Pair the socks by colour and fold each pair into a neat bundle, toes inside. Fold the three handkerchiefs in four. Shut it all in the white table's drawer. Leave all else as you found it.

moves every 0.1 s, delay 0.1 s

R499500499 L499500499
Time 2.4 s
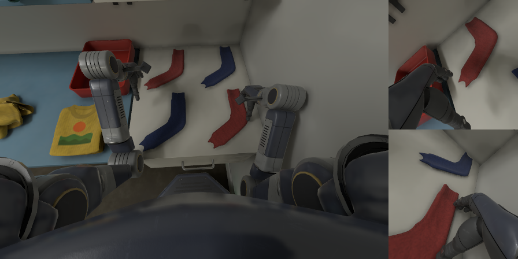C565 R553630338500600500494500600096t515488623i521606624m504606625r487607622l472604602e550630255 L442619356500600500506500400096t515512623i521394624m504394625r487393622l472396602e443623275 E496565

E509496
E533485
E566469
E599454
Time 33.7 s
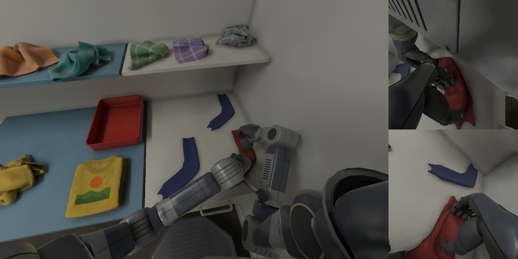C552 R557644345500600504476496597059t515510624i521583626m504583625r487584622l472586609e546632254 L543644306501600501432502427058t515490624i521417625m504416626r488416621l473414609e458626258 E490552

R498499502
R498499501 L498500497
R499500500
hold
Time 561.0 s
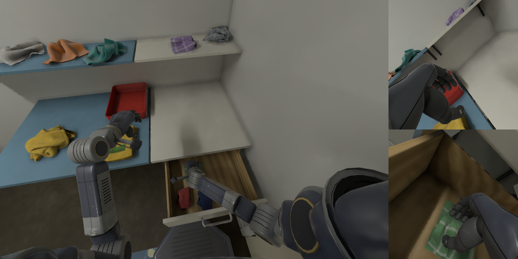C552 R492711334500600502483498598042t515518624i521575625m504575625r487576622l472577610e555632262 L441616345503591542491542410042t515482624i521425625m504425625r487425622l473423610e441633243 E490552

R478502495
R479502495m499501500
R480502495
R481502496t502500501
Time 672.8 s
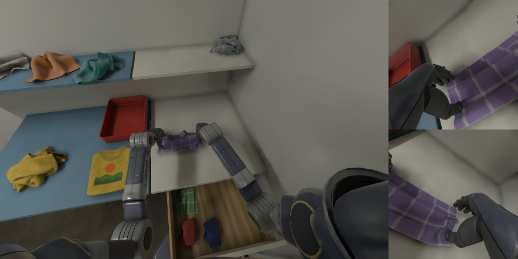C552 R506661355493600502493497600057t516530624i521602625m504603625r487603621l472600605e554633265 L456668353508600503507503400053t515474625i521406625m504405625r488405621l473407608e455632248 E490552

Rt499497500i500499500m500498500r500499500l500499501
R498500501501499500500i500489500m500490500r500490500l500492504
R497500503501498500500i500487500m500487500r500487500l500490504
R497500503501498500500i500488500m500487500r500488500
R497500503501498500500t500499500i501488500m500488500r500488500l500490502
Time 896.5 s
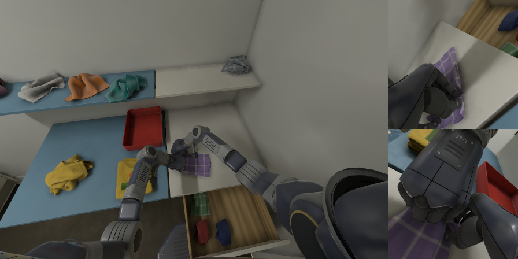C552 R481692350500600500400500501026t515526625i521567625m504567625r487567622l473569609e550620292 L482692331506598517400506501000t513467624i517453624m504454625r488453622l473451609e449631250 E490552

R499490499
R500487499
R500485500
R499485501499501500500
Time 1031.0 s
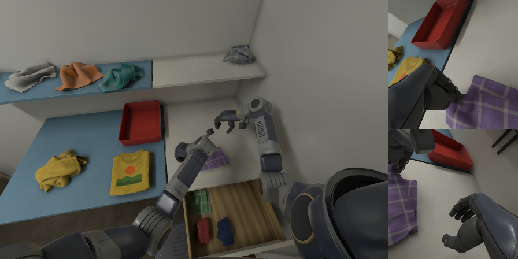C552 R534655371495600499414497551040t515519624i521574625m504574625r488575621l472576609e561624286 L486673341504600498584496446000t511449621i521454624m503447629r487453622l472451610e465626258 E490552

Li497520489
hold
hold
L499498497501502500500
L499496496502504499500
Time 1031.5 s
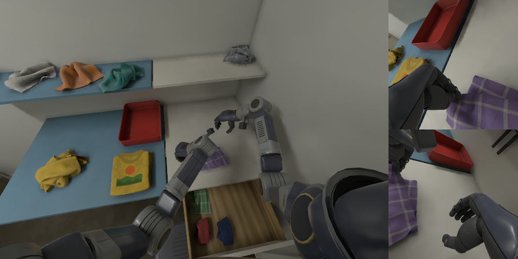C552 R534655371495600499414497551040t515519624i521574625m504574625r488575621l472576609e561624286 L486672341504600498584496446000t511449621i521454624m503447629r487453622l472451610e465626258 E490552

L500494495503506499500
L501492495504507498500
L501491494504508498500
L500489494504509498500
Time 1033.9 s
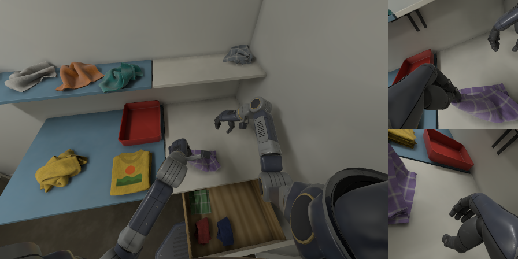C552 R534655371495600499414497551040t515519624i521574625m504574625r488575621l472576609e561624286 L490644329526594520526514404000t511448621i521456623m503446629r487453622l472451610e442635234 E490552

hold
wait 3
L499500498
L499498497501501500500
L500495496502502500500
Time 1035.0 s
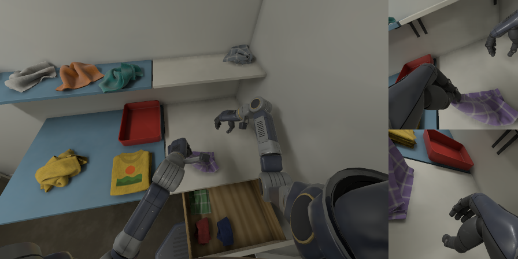C552 R534655371495600499414497551040t515519624i521574625m504574625r488575621l472576609e561624286 L491639327528593524522518404000t511448621i521456623m503446629r487453622l472451610e441635233 E490552

L500487493504502499500
L499488493504502500500
L499488493505503500500
L500487494505503499500
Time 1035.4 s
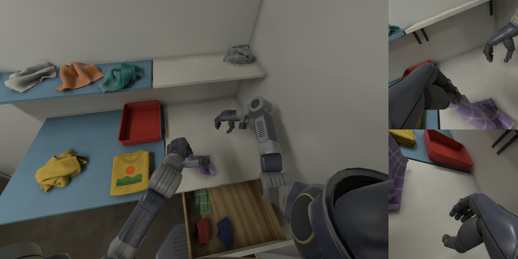C552 R534655371495600499414497551040t515519624i521574625m504574625r488575621l472576609e561624286 L491633325530591529519524405000t511448621i521456623m503446629r487453622l472451610e439635231 E490552

L500488494504502499500
L499489494503502499500
L499492495503502499500
L499494496
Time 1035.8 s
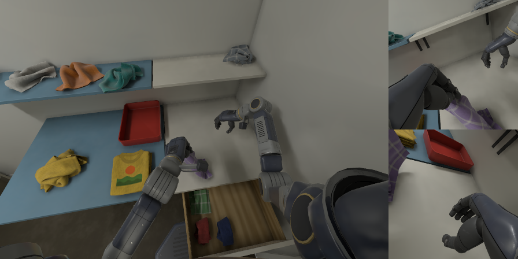C552 R534655371495600499414497551040t515519624i521574625m504574625r488575621l472576609e561624286 L491628323532589533516529406000t511448621i521456623m503446629r487453622l472451610e437634229 E490552

L500497497501500500500
L500498498501500500500
hold
hold
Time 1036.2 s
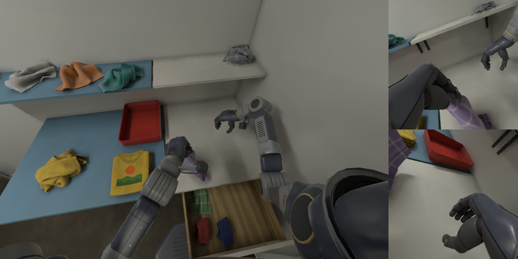C552 R534655371495600499414497551040t515519624i521574625m504574625r488575621l472576609e561624286 L491627323532588534516531406000t511448621i521456623m503446629r487453622l472451610e436634229 E490552

hold
hold
hold
hold
hold
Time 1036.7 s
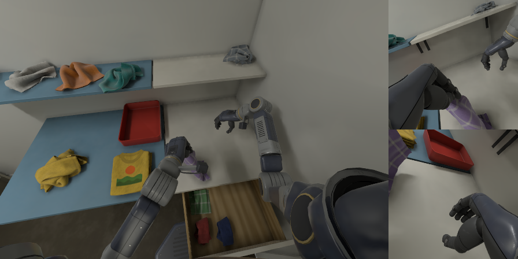C552 R534655371495600499414497551040t515519624i521574625m504574625r488575621l472576609e561624286 L491627323532588534515531406000t511448621i521456623m503446629r487453622l472451610e436634229 E490552

hold
R497500496500499500500t500505500i500495500m500495500r500495500l500496500 L497501499
R494501494500497500500t500512500i500488500m500488500r500488500l500489500 L496501498
R491502492500495499500i500488500l500489500 L494501498
R489502490501494499500t500504499i500497499m500499499r500494500l500494500 L493502498500500499500
R488503488501493500500t502516495i500491497m500496498r500497500l500497500 L492503498
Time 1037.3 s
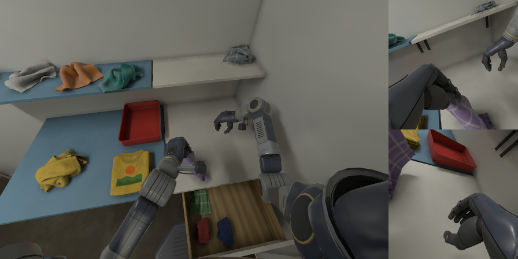C552 R533655369496600499413497549025t515526624i521567626m504567625r488567622l472569610e561625286 L490627323532588534515531406000t511448621i521456623m503446629r487453622l472451610e436634228 E490552

R488503488500493500500t500501500i500498500m500499500 L491504498499501499500
R488504488500493499500t501513496i500491498m500494499 L491504498
R487504488500492499500t502522491i499487496m500492498 L491504498500500499500
R487504487500492499500t500499500i500501500m500500501 L491505497
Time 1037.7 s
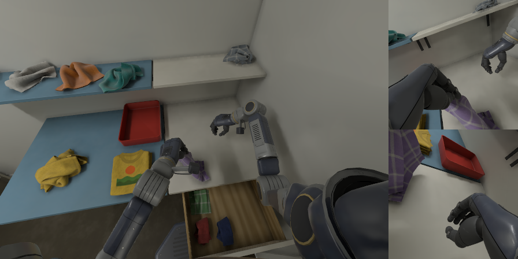C552 R527657364497600499408497538010t516536622i521559624m504562624r488562621l472565609e559626284 L487629323534588533515529406000t511448621i521456623m503446629r487453622l472451610e434634225 E490552

R487504487500493500500t500505499i500498499m500499500 L491505497499500499500
R488504488501493500500t499487505i501506502m500504502 L490505498
R488504488501492499500 L491506498
R488504488500492499500 L491506498500500499500
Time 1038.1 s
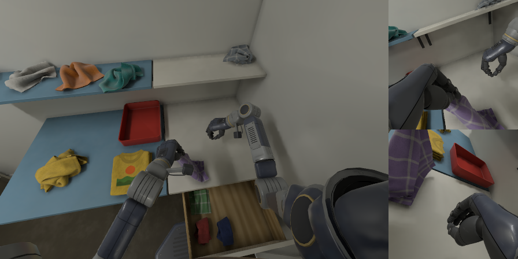C552 R522659359497600499404498527000t516543621i521556623m504560624r488562621l472564609e558627282 L483631322535588532516528405000t511448621i521456623m503446629r487453622l472451610e432633222 E490552

R488505487500493500500 L490507497
R488505487500494500500 L490507498499500499500i498514492
R488505487500494499500 L490507498499501499500
R488505488501494499500 L490508498500501499500
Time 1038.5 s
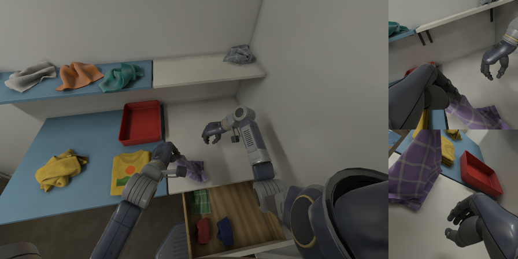C552 R517661354498600499401498516014t515533624i521561625m504561625r488562621l472564609e557628280 L479634322536588531516527405000t511448621i520459622m503446629r487453622l472451610e430632218 E490552

R488506488501494500500 L490509497500500499500
R489506487500495500500 L491509497499500499500
R489506487500495500500 L490510498499500499500
R488506488500494499500 L489511498
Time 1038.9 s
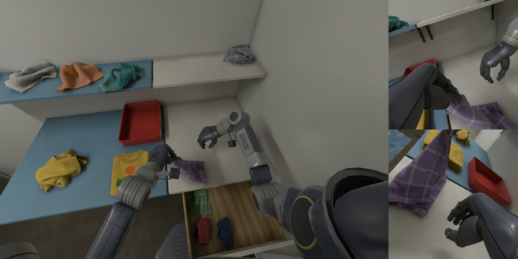C552 R513664350499600500400499508014t515533624i521561625m504561625r488562621l472564609e556629278 L476637321537588530515526405000t511448621i520459622m503446629r487453622l472451610e428631214 E490552

R488506488500494499500 L490511498500500499500
R490506488500495500500 L490511498e496499498
R491505489500495500500 L491510498499500499500e496499499
R493504491500496500500 L493508498
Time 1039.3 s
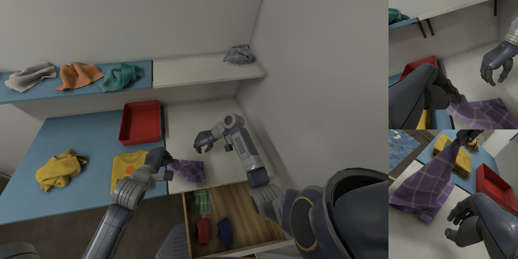C552 R508666345500600500400500500014t515533624i521561625m504561625r488562621l472564609e554630276 L472642321538587530516525405000t511448621i520459622m503446629r487453622l472451610e426629210 E490552

R494503493500497500500 L494506498500500499500
L496504498
R499500498
hold
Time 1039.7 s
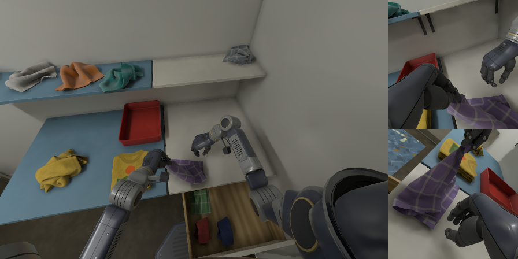C552 R505668342500600500400500494014t515533624i521561625m504561625r488562621l472564609e554630276 L469645321540587529516524404000t511448621i520459622m503446629r487453622l472451610e424628209 E490552

L500500499
hold
R499500499
R497500498t500491500i500508500m500508500r500508500l500508500
R495500496501501499500i500509500
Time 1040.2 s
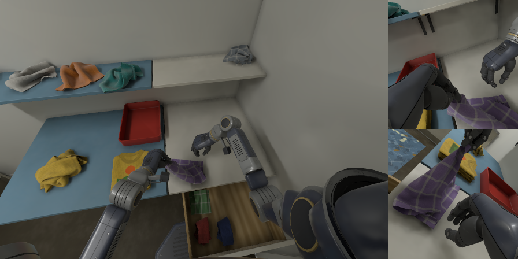C552 R505668342500600500400500494014t515532624i521561625m504562625r488562621l472565609e554630276 L469645321540587529516524404000t511448621i520459622m503446629r487453622l472451610e424628209 E490552

R492500494501502499500m500507500
R490500493500502500500
R489501492500503500500
R488502491500503500500
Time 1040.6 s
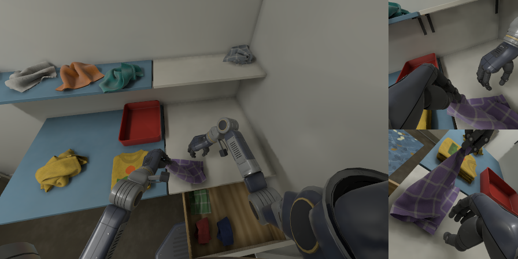C552 R502668340500600500400500497031t515524624i521570625m504570625r488570621l472572609e553631274 L469645321540587529516524404000t511448621i520459622m503446629r487453622l472451610e424628209 E490552

R488503491500503500500
R490504492500503500500
R492504494500503499500
R493505494500504499500
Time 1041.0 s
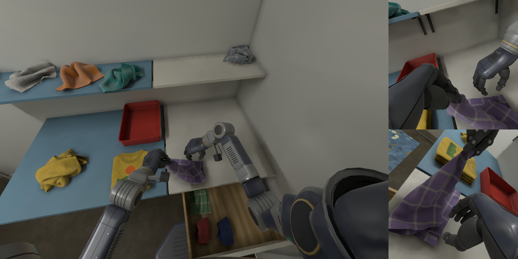C552 R497670337501600500400501502031t515524624i521570625m504570625r488570621l472572609e552632270 L469645321540587529516524404000t511448621i520459622m503446629r487453622l472451610e425628209 E490552

R494506494500503500500
R497506495500502500500
R498508496
R498511496
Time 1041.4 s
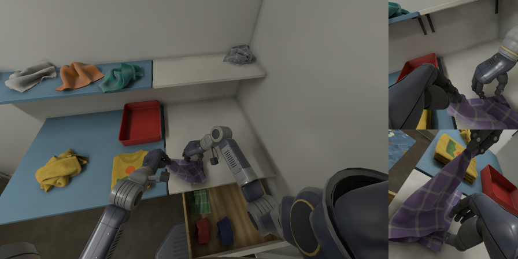C552 R495673335501600500400501506031t515524624i521570625m504570625r488570621l472572609e551633268 L469645321540587529516524404000t511448621i520459622m503446629r487453622l472451610e425628209 E490552

R499511497
R499510499
R499508499
R499507499
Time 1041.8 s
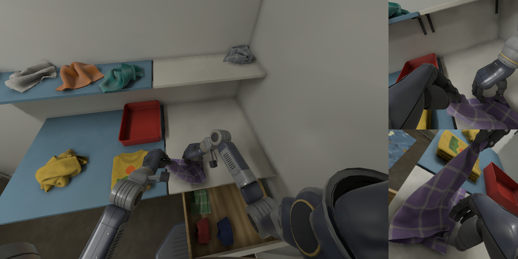C552 R495677335501600499400501506031t515524624i521570625m504570625r488570621l472572609e550633266 L469645321540587529516524404000t511448621i520459622m503446629r487453622l472451610e425628209 E490552

R500504499
hold
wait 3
R499500499
R499502499
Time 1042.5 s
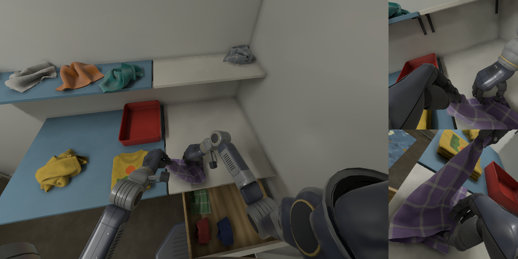C552 R495679335501600500400501506031t515524624i521570625m504570625r488570621l472572609e550633266 L469645321540587529516524404000t511448621i520459622m503446629r487453622l472451610e425628209 E490552

R499503499
R499503498
R500503498
R500504499
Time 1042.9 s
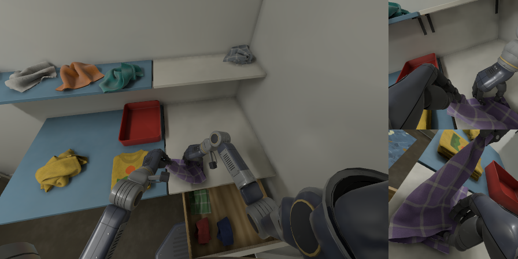C552 R495680335501600500400501506031t515524624i521570625m504570625r488570621l472572609e550633266 L469645321540587529516524404000t511448621i520459622m503446629r487453622l472451610e425628209 E490552

R500505499
Ri499501500
hold
R500504499t501500500
Ri500501501
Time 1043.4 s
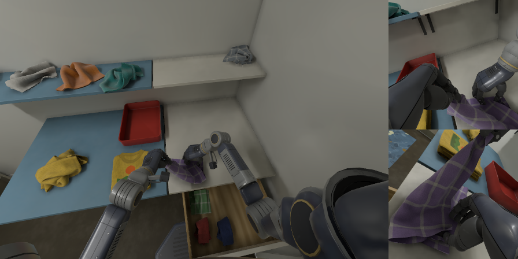C552 R494679329500600500400500506031t515524624i521570625m504570625r488570621l472572609e550632261 L468644315540587529516524404000t511448621i520459622m503446629r487453622l472451610e424628204 E490552

hold
Rm500501501
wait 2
R501504498t500491500i500511500m500511500r500509500l500509500
R502504498t500480500i500523500m500522500r500514501l500517500
R503504498t500473499i500530499m500527499r500515501l500519498
R503504498t501475498i500528497m500525498r500514500
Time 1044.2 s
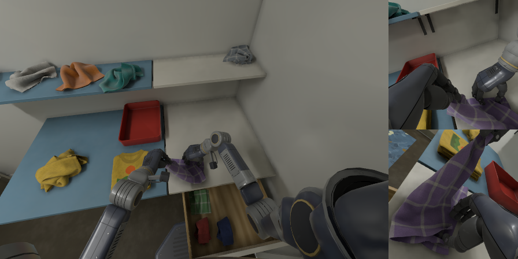C552 R495679329500600500400500506045t515517624i521576625m504577625r488578622l472581610e550632260 L468644315540587529516524404000t511448621i520459622m503446629r487453622l472451610e424628204 E490552

R502504498i500519497m500517498
R502503498t500501500i500505499m500505500r500502499l501500500
R503502498t500520502i500487503m500492502r500497499l500499500
R503502498t501536500i500475503m500484502
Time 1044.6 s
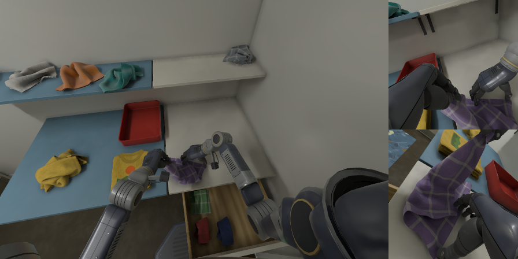C552 R496680329500600500400500506094t516494623i521604623m504601623r488591622l473590609e550632260 L468644315540587529516524404000t511448621i520459622m503446629r487453622l472451610e424628203 E490552

R503502498500500499500t502547493i500470501m500480500
R503504497i500477499m500485500r500498500l500498500
R504504498t501519494i500480497m500485499r500490500l500490500
R504504498500500499500t500501500m500487499r500483500l500483500
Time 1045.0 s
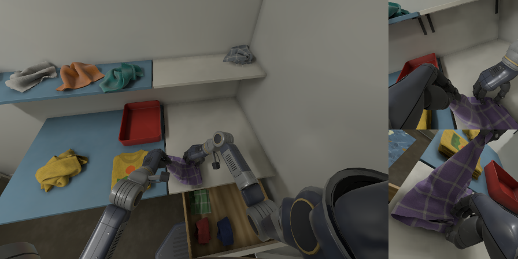C552 R497679329500600500400500506033t517534621i521580626m504584624r488587621l473589609e550633259 L468644315540587529516524404000t511448621i520459622m503446629r487453622l472451610e424628204 E490552

R504503498t499492504i500494499m500490500r500483500l500484500
R504502498t498490505i500499501r500488500l500489500
R503502498t499491503i500502501r500493500l500494500
R503502499t499494502i500501501m500499501r500496500l500496500
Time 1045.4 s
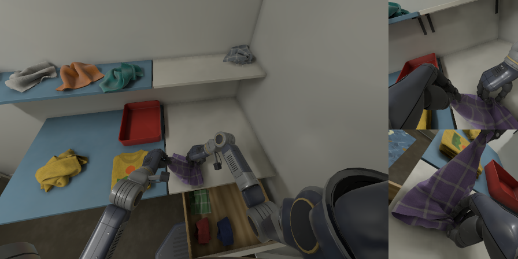C552 R499680329500600500400500506015t516537621i521566624m504569624r488569621l472570609e550633258 L468644315540587529516524404000t511448621i520459622m503446629r487453622l472451610e424628203 E490552

R502503499t500496501m500498501r500497500l500497500
Rt500497501i500500501m500499501
Rt500497501r500498500
Rl500499500
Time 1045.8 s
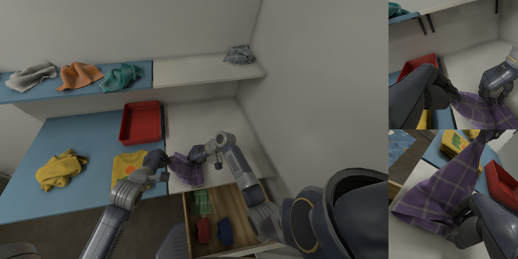C552 R499679329500600500400500506021t516531623i521567625m504567625r488564621l472566609e550633258 L468644315540587529516524404000t511448621i520459622m503446629r487453622l472451610e424628204 E490552

Rm500499500l500498500
Rr500499500
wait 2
Rt500498500
hold
Rt499492500
Rt497477500
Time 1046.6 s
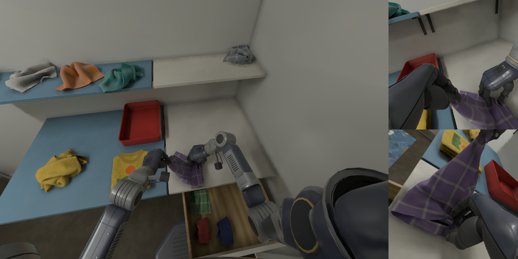C552 R499679329500600500400500506023t515529624i521567625m504567625r488562621l472564609e550633258 L468644315540587529516524404000t511448621i520459622m503446629r487453622l472451610e424628204 E490552

Rt495476502
Rt496478501
Rt497483500
Rt497484497
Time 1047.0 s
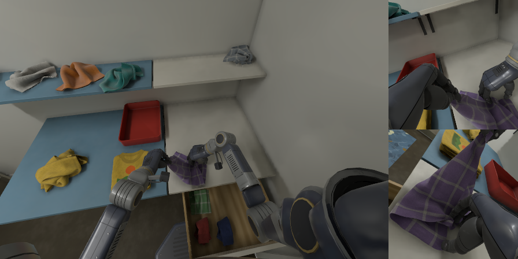C552 R499679329500600500400500506046t511506625i521567625m504567625r488562621l472564609e550633258 L468644315540587529516524404000t511448621i520459622m503446629r487453622l472451610e424628204 E490552

Rt498487497
Rt499493498
hold
hold
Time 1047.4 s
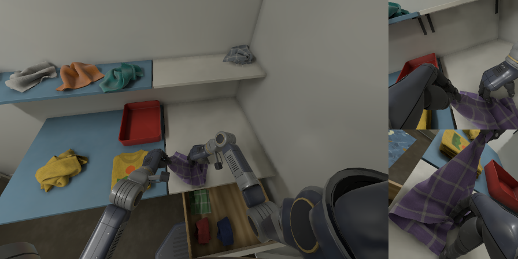C552 R499679329500600500400500506063t508489623i521567625m504567625r488562621l472564609e550633258 L468644315540587529516524404000t511448621i520459622m503446629r487453622l472451610e424628204 E490552

hold
hold
R500500498
R500496498
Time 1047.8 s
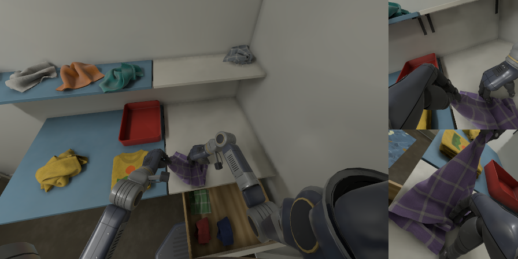C552 R499679329500600500400500506063t508489623i521567625m504567625r488562621l472564609e550633258 L468644315540587529516524404000t511448621i520459622m503446629r487453622l472451610e424628204 E490552

R500492499
R500490498500501500500
R499491496500505500500
R498493493500508500500
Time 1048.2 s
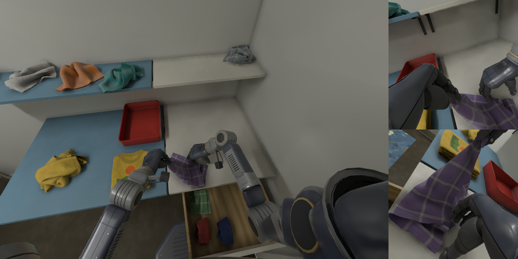C552 R500677334500600500400500508063t508489623i521567625m504566625r488562621l472564609e550634263 L469645321540587529516524404000t511448621i520459622m503446629r487453622l472451610e425628209 E490552

R498495491500508499500
R498496491500506499500
R499498494500503500500
hold
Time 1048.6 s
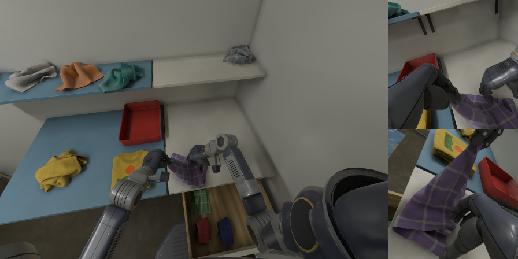C552 R499674325501600500402501518063t508489623i521567625m504566625r488562621l472564609e548634252 L468644315540587529516524404000t511448621i520459622m503446629r487453622l472451610e424628203 E490552

hold
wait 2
R499500498t502511501i500497500m500499500r500503500l500503500
Rt504519502
Rt504519501l500503500
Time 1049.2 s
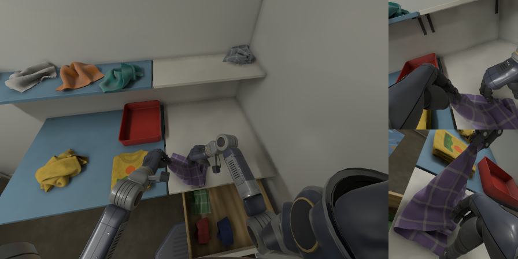C552 R500675331501600500402501519063t508489623i521567625m504566625r488562621l472564609e549634257 L469645321540587529516524404000t511448621i520459622m503446629r487453622l472451610e425628209 E490552

Rt503515500
hold
hold
hold
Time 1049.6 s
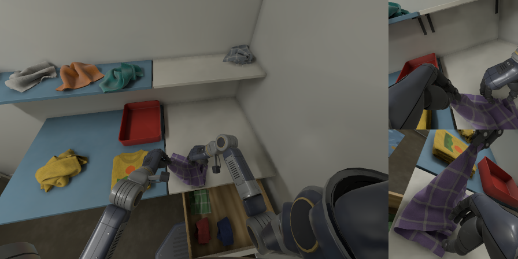C552 R500675331501600500402501519038t513512624i521564625m504565625r488565621l472567609e549634257 L469645321540587529516524404000t511448621i520459622m503446629r487453622l472451610e425628209 E490552

hold
hold
R498504499501500501500
R497508499501500502500
R498508499
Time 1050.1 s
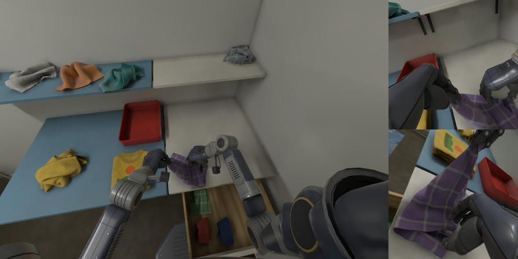C552 R499676331500600500402500519037t513513624i521564625m504565625r488565621l472567609e549634256 L469645321540587529516524404000t511448621i520459622m503446629r487453622l472451610e425628209 E490552

R499507499
R499506499
R499504499
R499502498
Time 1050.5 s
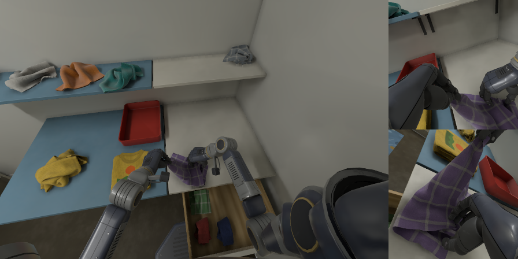C552 R499679331499600500402499519037t513513624i521564625m504565625r488565621l472567609e548634256 L469645321540587529516524404000t511448621i520459622m503446629r487453622l472451610e425628209 E490552

hold
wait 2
R500501499
R500502499
R499503499
